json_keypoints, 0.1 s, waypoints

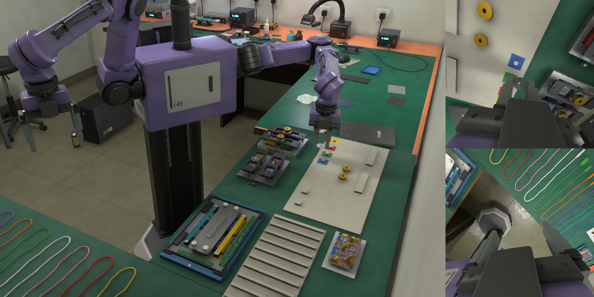R 365 -459 1090, 0 0 -100, 0 -100 0, 94. L 392 346 859, 0 1 -100, -71 -70 -1, 29. Base. Camera 1260 -489 1563, -75 40 -53, 47 88 -1
{"right": {"points": [364.7, -459.0, 1209.9, 364.7, -402.1, 1089.9, 364.8, -516.1, 1090.0]}, "left": {"points": [391.9, 345.6, 978.5, 374.9, 328.9, 858.4, 409.6, 363.4, 858.7]}, "base": [0.0, 0.0, 0.000]}

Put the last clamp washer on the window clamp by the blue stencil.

{"right": {"points": [365.0, -459.3, 1209.7, 365.0, -402.3, 1089.7, 365.1, -516.3, 1089.6]}, "left": {"points": [394.2, 226.8, 988.4, 377.3, 213.2, 868.5, 411.1, 239.8, 868.4]}, "base": [0.1, 0.0, 0.000]}
